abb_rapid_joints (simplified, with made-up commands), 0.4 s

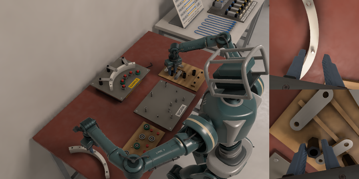R joints 108 33 -125 79 -69 69 -123, 547 -230 29, 0 0 -100, -34 -94 0, 30. L joints 100 78 -100 80 -88 90 -168, 435 538 69, 0 1 -100, 18 -98 -1, 35. Torso joints 381. Base. Camera -215 813 1239, 51 -45 -74, -69 -72 -3
T_ROB_R: MoveAbsJ [107.7,33.3,-125.2,78.6,-69.3,69.2,-123.3], v10, fine, tool0;
T_ROB_R: g_MoveTo 29.5;
T_ROB_L: MoveAbsJ [99.8,77.5,-100.1,79.7,-88.2,90.1,-167.8], v10, fine, tool0;
T_ROB_L: g_MoveTo 34.9;
Set_torso [381.2];
Set_base [0.0,0.0,0.0];

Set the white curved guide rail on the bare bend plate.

T_ROB_R: g_MoveTo 0.3;
T_ROB_L: MoveAbsJ [99.7,77.5,-100.1,79.7,-88.2,90.1,-167.8], v10, fine, tool0;
Set_base [-0.2,-0.2,0.0];
